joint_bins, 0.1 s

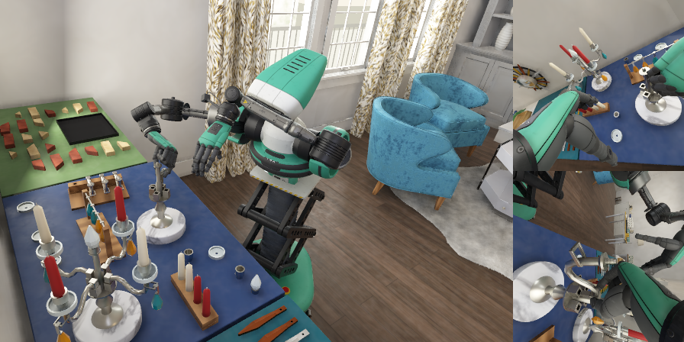R joints 94 72 -61 105 126 -70 -96, 525 -211 222, 58 26 -77, -41 91 0, 3, tips 15 34 124, 16 58 125, 7 45 63, -10 43 55, -22 42 50. L joints 132 17 -81 97 83 -97 79, 481 -49 307, 0 0 -100, -100 0 0, 96, tips 15 12 123, 21 -106 124, 4 -106 125, -13 -107 122, -28 -104 102. Torso joints 164. Base. Camera 1237 569 891, -74 -43 -52, -55 83 9

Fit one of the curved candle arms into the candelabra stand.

126 129 128 129 129 130 127 0 128 128 128 128 128 128 128 128 128 128 128 128 128 128 128 128 128 128 128 128 128 128 255 128 128 128 128 128 128 128 128 128 128 128 128 128 128 128 128 128 128 128
